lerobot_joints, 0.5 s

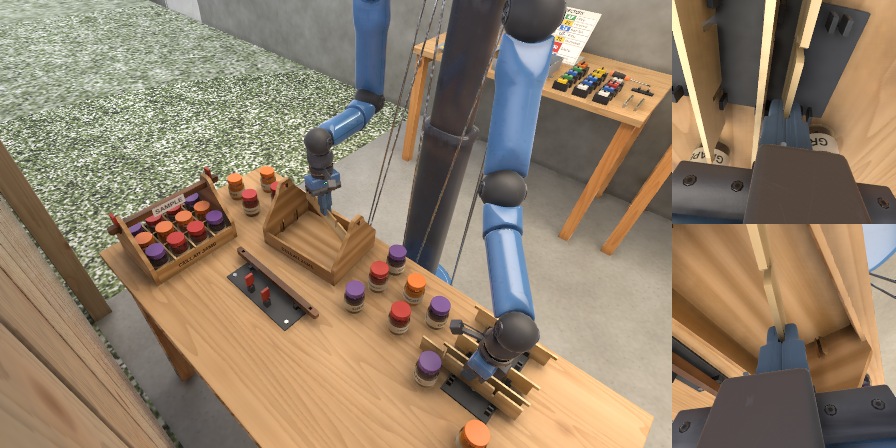R joints -15 -13 113 9 -95 122, 354 -110 946, 5 16 -99, -96 27 0, 4. L joints 37 23 55 8 -85 52, 462 468 873, 0 -18 -98, 100 1 0, 4. Torso joints 845. Base. Camera 996 540 1759, -53 -50 -69, -69 72 1
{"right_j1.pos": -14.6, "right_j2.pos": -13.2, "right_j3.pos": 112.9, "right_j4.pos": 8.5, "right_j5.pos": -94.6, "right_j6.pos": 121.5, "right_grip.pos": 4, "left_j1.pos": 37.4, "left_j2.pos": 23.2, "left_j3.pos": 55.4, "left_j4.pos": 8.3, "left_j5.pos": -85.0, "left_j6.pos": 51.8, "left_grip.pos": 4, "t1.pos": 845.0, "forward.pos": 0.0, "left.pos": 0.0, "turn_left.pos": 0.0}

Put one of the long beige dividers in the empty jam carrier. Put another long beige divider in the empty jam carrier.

{"right_j1.pos": -13.4, "right_j2.pos": -11.6, "right_j3.pos": 110.0, "right_j4.pos": 10.1, "right_j5.pos": -96.2, "right_j6.pos": 104.9, "right_grip.pos": 0, "left_j1.pos": 37.4, "left_j2.pos": 23.2, "left_j3.pos": 55.4, "left_j4.pos": 8.3, "left_j5.pos": -84.9, "left_j6.pos": 51.8, "left_grip.pos": 0, "t1.pos": 845.0, "forward.pos": -0.1, "left.pos": 0.1, "turn_left.pos": 0.0}
